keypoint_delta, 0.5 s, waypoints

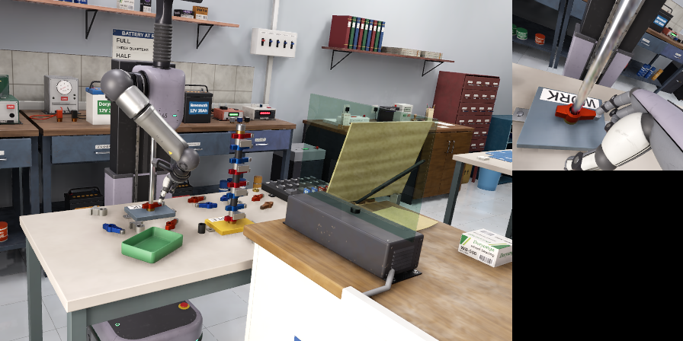R -262 507 1451, -39 92 -4, -12 0 99, 45, tips 12 0 105, 12 78 106, 5 36 61, -8 33 54. Base. Camera 586, 3 26 97, 100 -10 0

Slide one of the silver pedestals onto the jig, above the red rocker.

R474522408539497461476496447t500499500i500500500m500500500r500500502 B500500500
